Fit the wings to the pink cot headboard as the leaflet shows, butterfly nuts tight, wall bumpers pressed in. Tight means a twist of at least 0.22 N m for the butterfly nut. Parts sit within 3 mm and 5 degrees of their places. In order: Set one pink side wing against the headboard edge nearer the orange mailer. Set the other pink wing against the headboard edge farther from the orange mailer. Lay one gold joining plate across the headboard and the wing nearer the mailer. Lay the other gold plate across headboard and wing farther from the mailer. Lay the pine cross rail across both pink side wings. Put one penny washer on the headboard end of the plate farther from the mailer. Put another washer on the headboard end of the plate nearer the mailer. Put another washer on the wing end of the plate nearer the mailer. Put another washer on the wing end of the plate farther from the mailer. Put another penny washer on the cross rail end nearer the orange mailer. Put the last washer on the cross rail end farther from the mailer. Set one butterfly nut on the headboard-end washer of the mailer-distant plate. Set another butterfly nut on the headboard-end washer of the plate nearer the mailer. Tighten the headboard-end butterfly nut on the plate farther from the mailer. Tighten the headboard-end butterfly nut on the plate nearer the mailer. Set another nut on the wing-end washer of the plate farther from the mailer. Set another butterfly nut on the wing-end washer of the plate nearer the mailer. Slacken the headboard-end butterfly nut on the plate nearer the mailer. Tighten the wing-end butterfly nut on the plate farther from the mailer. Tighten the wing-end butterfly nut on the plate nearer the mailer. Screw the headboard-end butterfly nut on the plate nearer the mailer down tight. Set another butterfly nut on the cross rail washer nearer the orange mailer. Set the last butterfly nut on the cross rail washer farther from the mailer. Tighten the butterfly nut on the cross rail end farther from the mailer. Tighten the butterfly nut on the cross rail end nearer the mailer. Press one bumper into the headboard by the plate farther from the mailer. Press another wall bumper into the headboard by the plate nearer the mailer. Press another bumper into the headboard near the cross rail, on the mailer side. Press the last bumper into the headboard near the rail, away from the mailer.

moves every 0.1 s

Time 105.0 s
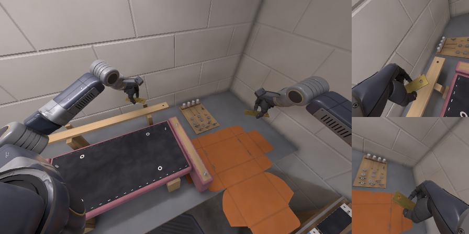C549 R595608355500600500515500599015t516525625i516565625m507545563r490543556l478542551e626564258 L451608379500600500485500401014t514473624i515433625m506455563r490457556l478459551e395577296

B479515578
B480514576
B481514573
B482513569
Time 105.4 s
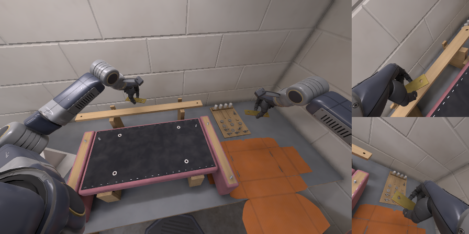C549 R595608355500600500515500599014t516526625i515565625m507545563r490543556l478542551e624564260 L451608379500600500485500401014t515473624i516432625m506455563r490457556l478459551e392577293

B483512564
B485511559
B486511553
B488509547
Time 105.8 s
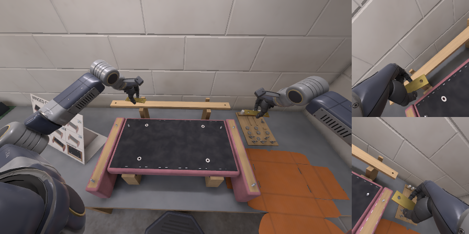C549 R595608355500600500515500599014t516526625i515565625m507545563r490543556l478542551e626564258 L451608379500600500485500401014t515473624i516432625m506455563r490457556l478459551e395577297

B490508540
B492507533
B493505525
B495503517
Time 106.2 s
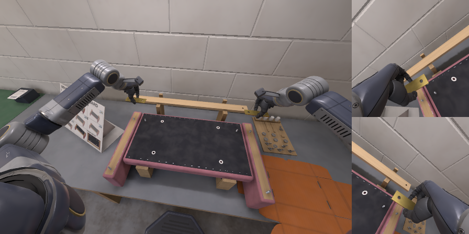C549 R596608355501600500515500599014t516526625i515565625m507545563r490543556l478542551e626564258 L451608379500600500485500401014t515473624i516432625m506455563r490457556l478459551e395577297

B498502509
hold
hold
hold
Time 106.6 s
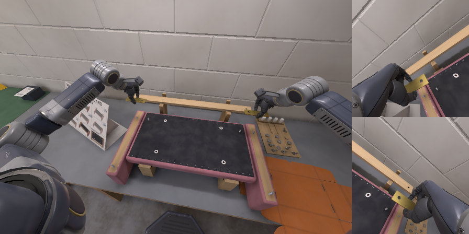C549 R595608355500600500515500599014t516526625i515565625m507545563r490543556l478542551e626564258 L451608379500600500485500401014t515473624i516432625m506455563r490457556l478459551e395577297

hold
hold
hold
hold
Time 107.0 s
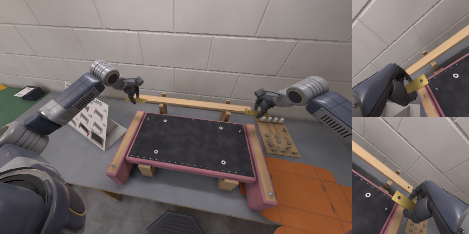C549 R595608355500600500515500599014t516526625i515565625m507545563r490543556l478542551e626564258 L451608379500600500485500401014t515473624i516432625m506455563r490457556l478459551e395577297

hold
Lt502489497
Rt500513497e497518503
Re493536505
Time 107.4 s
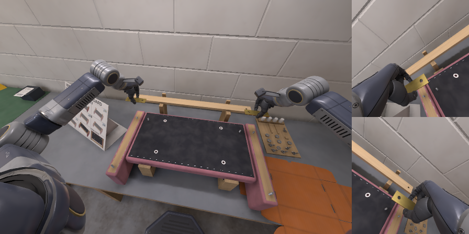C549 R595608355500600500516500599014t516526625i515565625m507545563r490543556l478542551e625567258 L451608379500600500485500401014t516472624i516432625m506455563r490457556l478459551e395577297

Re489542507
Re485541509
Re482539510
Re480536511
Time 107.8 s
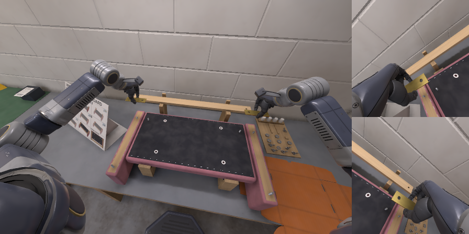C549 R595608355500600500515500599014t515526625i515566625m507545563r490543556l478542551e619586261 L451608379500600500485500401014t516472624i516432625m506455563r490457556l478459551e394577297

Re478533512
Re476530513
Re474527513
Re473524513
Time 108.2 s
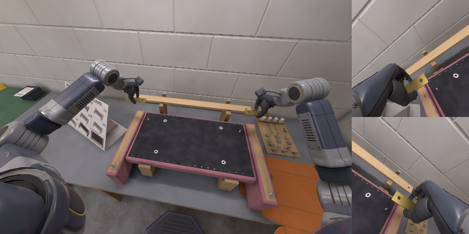C549 R595608355500600500515500599014t515526625i515566625m507545563r490543556l478542551e609600266 L451608379500600500485500401014t516472624i516432625m506455563r490457556l478459551e395577297

Re472521513
Re472519514
Re472516514
Re471513514
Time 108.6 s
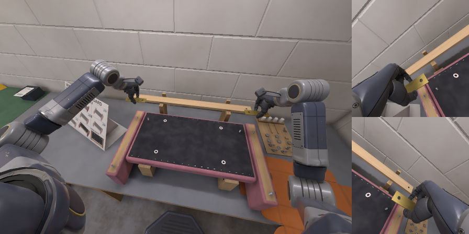C549 R595608355500600500515500599014t515526625i515566625m507545563r490543556l478542551e596608272 L451608379500600500485500401014t516472624i516432625m506455563r490457556l478459551e395577297

Re471510513
Re472508513
Re472506513
Re472504513
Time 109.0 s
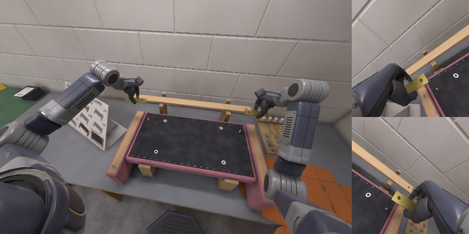C549 R595608355500600500515500599014t515526625i515566625m507545563r490543556l478542551e584613277 L451608379500600500485500401014t516472624i516432625m506455563r490457556l478459551e395577297

Re478502510
hold
hold
R501499498
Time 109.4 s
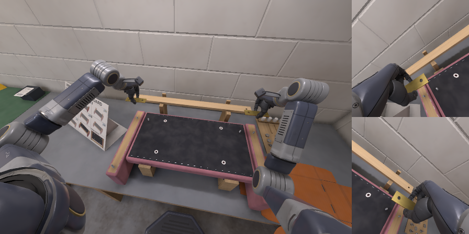C549 R595608355500600500515500599014t515526625i515566625m507545563r490543556l478542551e578613279 L451608379500600500485500401014t516472624i516432625m506455563r490457556l478459551e395577296

hold
hold
R501512498 L501512498
R502531497500500501500 L503531497
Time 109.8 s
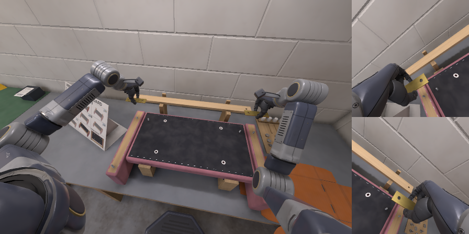C549 R596610355500600500515500599014t515526625i515566625m507545563r490543556l478542551e578615278 L451610379500600500485500401014t516472624i516432625m506455563r490457556l478459551e395578296

R504541496 L504542497
R504542496501499501500 L504543497501500501500e504520494
R503541496 L504542497t500490497
R503539497 L503540497
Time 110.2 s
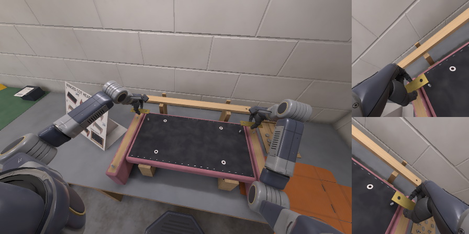C549 R597629354499600500515500599014t515526625i515566625m507545563r490543556l478542551e574622269 L452629378499600500485500401014t516472624i516432625m506455563r490457556l478459551e396588293

R502529497 L502531497
R501517498 L501518498
R501508499 L501507499
L500502499
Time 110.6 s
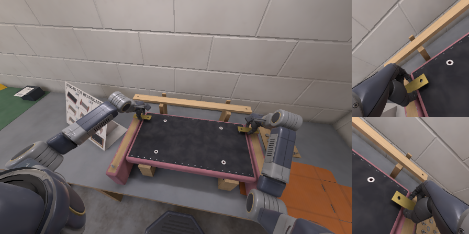C549 R598639354499600501515500599014t515526625i515566625m507545563r490543556l478542551e572625264 L453639378499600500485500401014t516472624i516432625m506455563r490457556l478459551e398593291

hold
hold
hold
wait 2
L501498498
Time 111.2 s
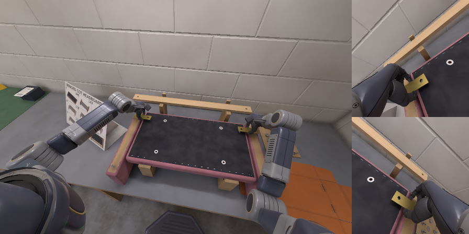C549 R598639354499600501515500599014t515526625i515566625m507545563r490543556l478542551e572625264 L453639378499600500485500401014t516472624i516432625m506455563r490457556l478459551e398593291

hold
L500498499
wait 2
R499501498 L500502500500500501500
R499503498499500500500 L499504500500499502500
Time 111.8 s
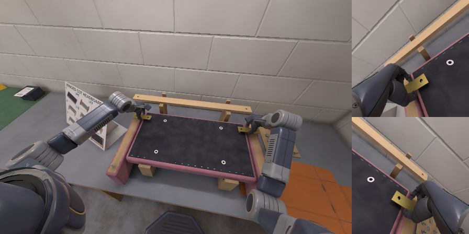C549 R597639353499600501515500599014t515526625i515566625m507545563r490543556l478542551e572625264 L453639378499600500485500401014t516472624i516432625m506455563r490457556l478459551e399593291

R499503499 L500504499
R500503499 L500503499e500498502
R500503499 L500502499
R500502499 L500502499
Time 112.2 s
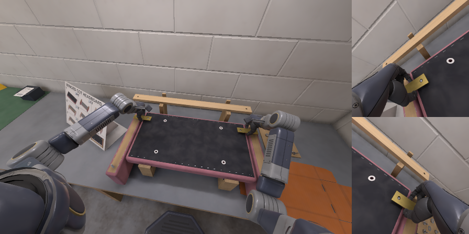C549 R597641353499600500515501599014t515526625i515566625m507545563r490543556l478542551e571625264 L453641378498600500486500401014t516472624i516432625m506455563r490457556l478459551e399593292

R500502498 L500502499
R500503498 L500502499
Rt502513497i501490498
hold
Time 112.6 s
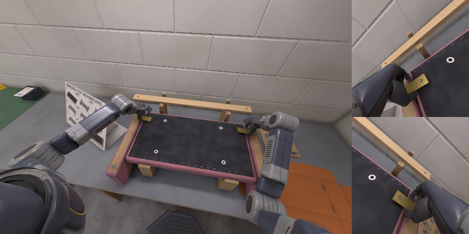C549 R597642353499600500515501599014t515526625i515566625m507545563r490543556l478542551e571625263 L453643378498600500485500401014t516472624i516432625m506455563r490457556l478459551e399594291

hold
Ri502488497
Rt501509498i501491498 Lt501493499i501508498
Rt500503499i500497499 Lt500498500i500503500
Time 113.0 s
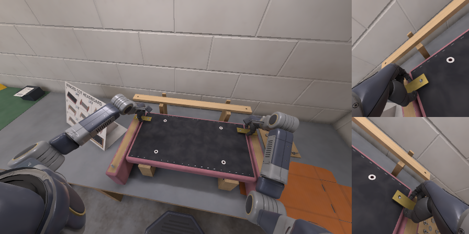C549 R597642353499600500515501599014t516527625i515567626m507545563r490543556l478542551e571626263 L453643378498600500486500401014t516472624i516432625m506455563r490457556l478459551e399594291

Rt500499500i500501500 Lt500501500i500499500
Rt500498500i500502500 Lt500502500i500498500
Rt500497500i500503500 Lt500503500i500496500
Rt500496500i500504500 L500500499t500504500m500500501r500500501
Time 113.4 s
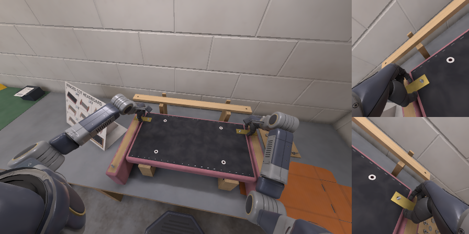C549 R597642353499600500515501599017t515524625i515569626m507545563r490543556l478542551e571626264 L453642378498600500486500401017t516475624i516430625m506455563r490457556l478459551e399594291

Rt500495500i500505500m500499505r500500503l500498504 Lt500504500i500497500m500501505r500501502l500501504
Rt500497500m500498507r500499504l500499503 Lm500500506r500502506l500501503
Rm500498508r500498507l501498506 Lm500500506
Rm500500506r500499504l500500503 Lm500500504r500501504l500500502
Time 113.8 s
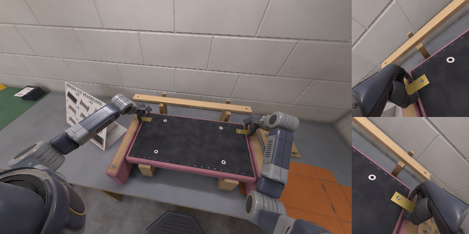C549 R597642353499600500515501599023t515520625i515574626m507543570r490541560l478541554e571625264 L453643378498600500485500401022t515478624i516428625m506456569r490459561l478460554e399594292

R500499499m500501504r500501503l500500503 L500498498i499499500
R500491499m500500502r500500502l500500502 L500489498m500501501r500500502
R501481499m500500502 L500478499t500501500m500501502l500500502
R501469499i501499500 L501465500m500500502r500500502
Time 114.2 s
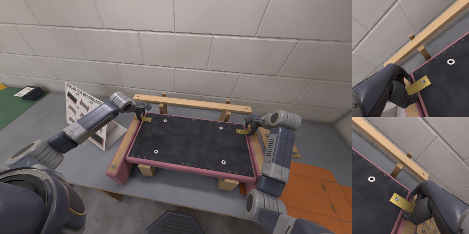C549 R597638353499600500514501599023t515520625i515574626m507543574r490541564l478540558e572625265 L453638378498600500486500401022t515479624i515427625m506457571r490459563l478460556e398592292

R501460500t500498500i501501500r500500502l500500501 L500456501t500503500i500498500m500500502r500500502e496477511
R502458508i500501500r500500502 L496455511m500500502l501500501e498473515
R504461518500501500500t500497500i500503500r500499501 L492462523500501499500t500504500i500496500e504476519
R507475531t500496500i500504500l501499501 L489477536t500505500i500496500r500501501e511482521
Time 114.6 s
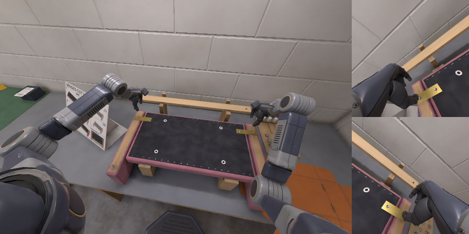C548 R598620358499600500515500599026t515518625i515575626m507543574r490541566l478540559e577617276 L451620384498600500485500401026t515482624i515424625m506457574r490459565l478460558e398582298

R510488541t500497500i500503500 L485490545500501499500l500501501e516485523
R511497545t500493500i500506500 L483498548t500506500i500494500
R510503544501501500500t500497500i500503500 L483502547t500503500i500497500
R509514537501501499500t500493500i500506500 L486514540501501500500t500506500i500494500l500500501
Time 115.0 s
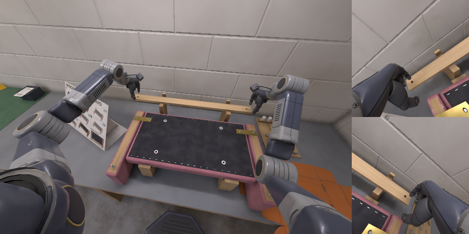C549 R603618377499600499516501599034t515513625i515581626m507543574r490540566l479539559e580605287 L444618404499600499484499401035t515487624i515419625m506457574r490460566l478461559e406576308

R507523528 L488523530
R504518514t500496500 L493518515501500500500
R501506503 L497506503
R500501498 L499501498
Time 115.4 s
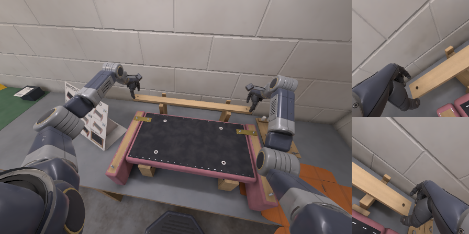C549 R605625385499600499516501599040t515508625i515585626m507543574r490540566l479539559e580601290 L441625413500600500483499401041t515491624i515415625m506457574r490460566l478461560e413578312

hold
L500500498500500500500
hold
hold
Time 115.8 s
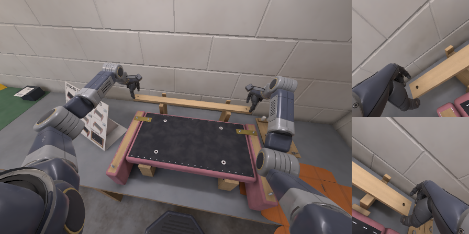C549 R605625385500600500516500599041t515508625i515585626m507543574r490540566l479539559e580601290 L441625413500600500483500401041t515492624i515415625m506457574r490460566l478461560e413578313

R500500500
R500500499
hold
hold
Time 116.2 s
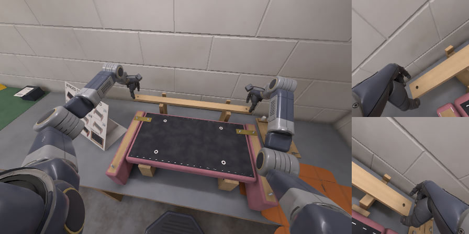C549 R605625385500600500516500599041t515508625i515585626m507543574r490540566l479539559e580601290 L441625413500600500483500401041t515492624i515415625m506457574r490460566l478461560e413578312

hold
R501509498 L501509499
R501518497 L501518499
R500517498 L501517499
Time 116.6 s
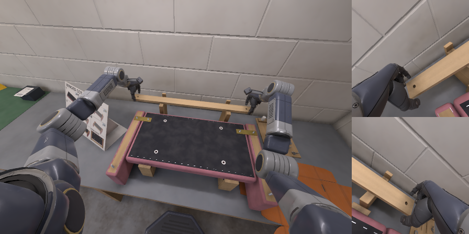C549 R605630385500600500516500599041t515508625i515585626m507543574r490540566l479539559e580603289 L441630413500600500483500401041t515492624i515415625m506457574r490460566l478461560e414580312

R500510499 L501510499
R500505498 L501504498
R500501498
L500499498
Rt500504500i500498500 Lt500494500i500504500
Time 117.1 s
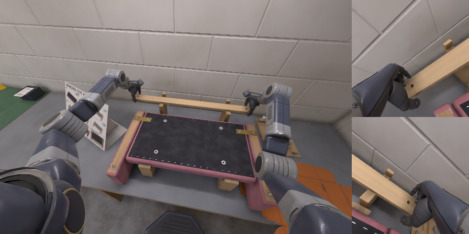C549 R605633385500600500516500599041t515508625i515585626m507543574r490540566l479539559e579604288 L441632413500600500483500401041t515492624i515415625m506457574r490460566l478461560e415581312

Rt500505500i500497500 Li500505500
Ri500497500 Lt500494500
Rt500504500i500497500 Lt500496500i500505500
Rt500503500i500496500 Lt500497500i500505500
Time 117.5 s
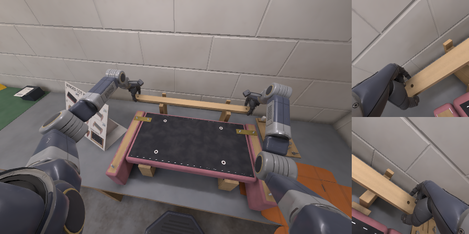C549 R605633385500600500516500599034t515513625i515582626m507543574r490540566l479539559e579604288 L441633413500600500483500401032t515485624i515420625m506457574r490460566l478461560e415581312

Rt500503500i500495500 Lt500497500i500505500
Rt500503500i500495500 Lt500497500i500501500
Rt500504500i500494500 Lt500498500i500503500
Rt500504500i500497500 Lt501490499i501512498m500500498r500499498l501500498
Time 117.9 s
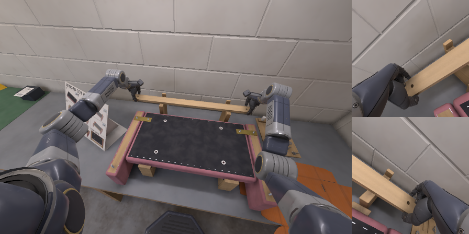C549 R605632385500600500516500599029t515516625i515576626m507543574r490540566l479539559e579604288 L441632413500600500483500401028t515483624i515424626m506457574r490460565l478461559e415581312

Ri500494499 Lt501482497i502520496m500500497r500500497
Rt501512498i501487497m500500497r500501498l500500498 Lt502479496i503522495m500500497l501500497
Rt502520496i502479495r500500497 Lt502477495i503522495m500500497r500500497
Rt502522495i503479495m500500497l501500497 Lm500500497r500500497l501500498
Rt502524495i503478495m500500497r500500497 Lm500500497r500500497l500500498
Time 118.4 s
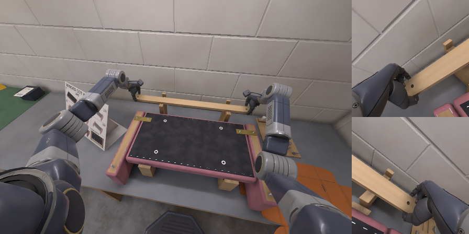C549 R605633385500600500516500599026t515517624i515575625m507543571r490540563l479539557e579604288 L441632413500600500483500401027t515482624i515425625m506457569r490460561l479460556e415581312

Rt502523495m500500497r500500497l501501497 Lm500500497r500500497l500500498
Rm500500497
Ri502477494m500500497r500500497l500500498 Lm500500497r500499497l500499498
Rm500500497l500500498
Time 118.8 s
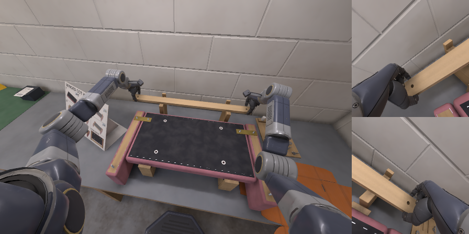C549 R605633385500600500516500599026t515518624i515575625m507543567r491540560l479540554e579604288 L441633413500600500483500401027t515482624i515425625m506457566r491460558l479460553e415581312

Rm500500497r500501497l500500498
R500498498 Lm500499498r499499499l500499498
Rm500501498l500501498
R500498498m500501498r499501499
